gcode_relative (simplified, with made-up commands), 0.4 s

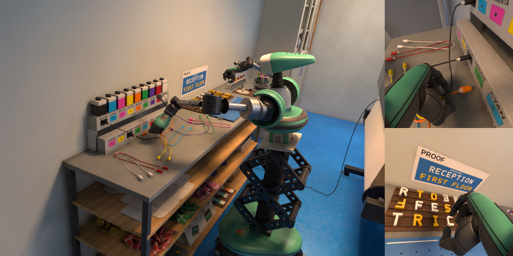R 490 -339 227, 24 11 -96, 89 -42 17, 12, tips 17 28 107, 17 66 108, 6 43 75, -10 41 66, -22 39 60. L 614 402 44, 44 8 -89, 18 -98 0, 0, tips 17 -38 107, 19 -51 109, 7 -45 63, -10 -42 56, -22 -41 51. Base. Camera -280 1702 756, 41 -83 -39, -88 -47 9

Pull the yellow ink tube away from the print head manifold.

T2 G91 G1 X0.0 Y-0.2 Z0.4
